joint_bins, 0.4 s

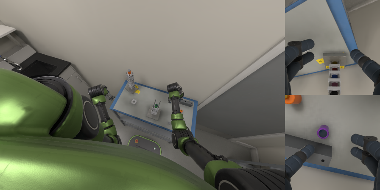R joints -20 16 81 -40 -94 -97, 566 -122 96, -1 0 -100, -38 92 1, 58, tips 0 -38 145, 12 37 147, -12 37 147. L joints 42 -13 128 1 -71 -155, 384 432 183, 26 -16 -95, 50 86 0, 58, tips 0 38 145, 12 -37 146, -12 -37 147. Torso joints 772. Base. Camera 95 24 910, 46 17 -87, 34 -94 0

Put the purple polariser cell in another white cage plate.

132 126 124 127 134 132 117 128 128 128 128 128 128 128 128 128 128 128 128 128 128 128 117 128 128 128 128 128 128 128 128 128 128 128 128 128
